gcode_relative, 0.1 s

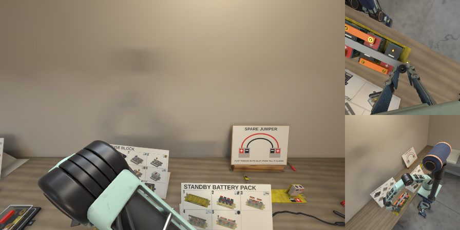R 279 504 122, 0 1 -100, -65 76 1, 24. Base. Camera 12 135 797, 90 0 -44, 0 -100 0

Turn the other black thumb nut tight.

G91 G1 X0.2 Y-0.1 Z-0.5 A-0.3 B0.1 C-11.7 S10.6
